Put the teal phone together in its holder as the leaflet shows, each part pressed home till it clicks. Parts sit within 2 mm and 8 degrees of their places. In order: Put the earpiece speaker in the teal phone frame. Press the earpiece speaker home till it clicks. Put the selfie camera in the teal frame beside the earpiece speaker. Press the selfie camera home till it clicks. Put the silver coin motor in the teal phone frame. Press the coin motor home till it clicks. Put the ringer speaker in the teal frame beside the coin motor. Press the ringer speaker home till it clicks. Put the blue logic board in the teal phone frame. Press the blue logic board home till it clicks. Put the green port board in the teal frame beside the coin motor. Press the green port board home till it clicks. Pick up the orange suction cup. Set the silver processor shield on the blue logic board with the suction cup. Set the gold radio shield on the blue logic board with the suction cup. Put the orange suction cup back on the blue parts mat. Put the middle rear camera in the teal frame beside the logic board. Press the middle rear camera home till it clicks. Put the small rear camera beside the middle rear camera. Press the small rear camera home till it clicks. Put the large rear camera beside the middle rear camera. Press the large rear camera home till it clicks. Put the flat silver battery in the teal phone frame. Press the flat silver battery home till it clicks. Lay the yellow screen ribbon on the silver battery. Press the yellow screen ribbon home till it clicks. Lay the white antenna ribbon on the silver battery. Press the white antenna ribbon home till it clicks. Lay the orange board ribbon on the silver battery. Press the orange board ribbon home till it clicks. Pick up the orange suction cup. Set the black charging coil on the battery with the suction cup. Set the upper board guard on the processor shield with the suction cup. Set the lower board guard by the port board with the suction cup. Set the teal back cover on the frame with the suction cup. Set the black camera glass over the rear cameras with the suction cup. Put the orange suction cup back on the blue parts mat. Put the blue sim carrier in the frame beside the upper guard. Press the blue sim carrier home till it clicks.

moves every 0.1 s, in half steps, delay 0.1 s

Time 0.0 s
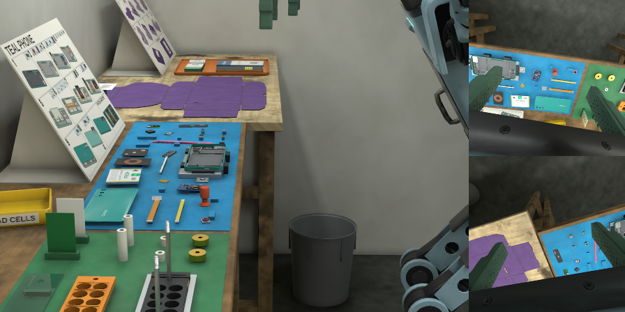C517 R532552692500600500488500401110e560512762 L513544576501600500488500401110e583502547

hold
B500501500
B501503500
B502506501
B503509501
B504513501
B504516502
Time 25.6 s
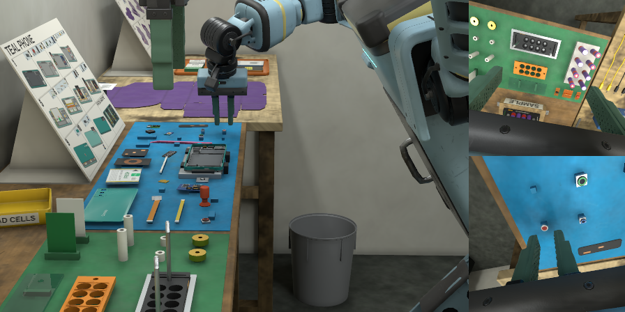C517 R492616683502597525400501503020e557546706 L481544461501600500496500400110e553502438

hold
hold
R500508500
R498514499
R499514497
R501512498
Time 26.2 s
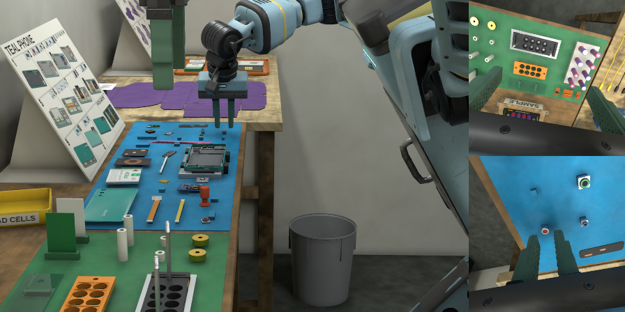C517 R492618683501597525400501503020e556546706 L481544461501600500496500400110e553502438

R500508500
R500504500
hold
R500500500500498500497
R500500500500498500496
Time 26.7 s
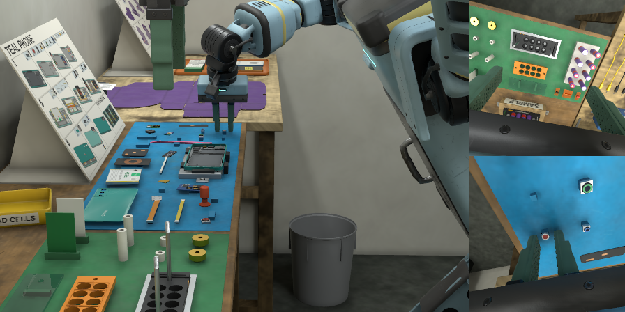C517 R492619683501597526400500503020e556547705 L481544461501600500496500400110e553502438

R500500500500500500497
hold
R500500500500500500497
hold
R500500500500500500497
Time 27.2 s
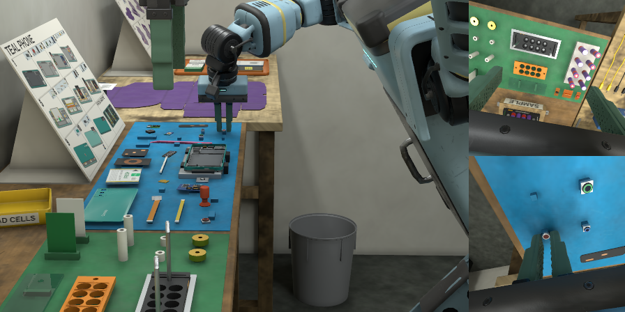C517 R492619683501597526400500502011e556547705 L481544461501600500496500400110e553502438

hold
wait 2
R498494499
R499484493500500500496
R495472472500500500508
R493468448e470478488
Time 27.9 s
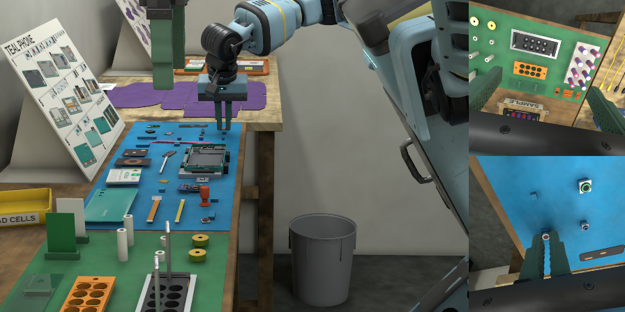C517 R492618682501597526400500502009e556547705 L481544461501600500496500400110e553502438

R489478422e452472479
R484492406e434474470
R485500397e424478459
R485500397
R488500396497502501500
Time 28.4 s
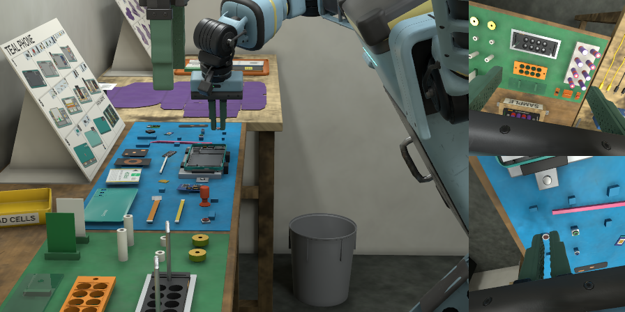C517 R489613661501597526400501502009e541540698 L481544461501600500496500400110e553502438

R486500395
R485500397
R485500397e429488430
R486500395e434486426
R488500396
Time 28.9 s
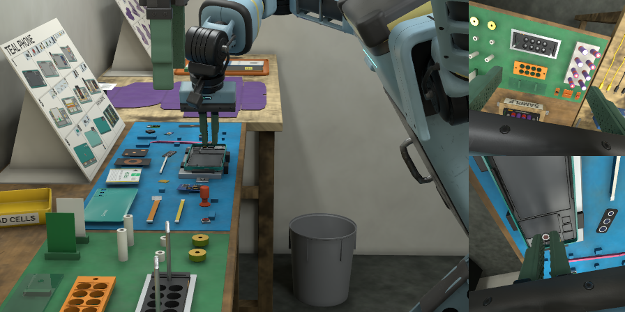C517 R486613636502597525400501503009e521537682 L481544461501600500496500400110e553502438

R488502404
R488500412497500501500
R492502438
R496502466
R498504487
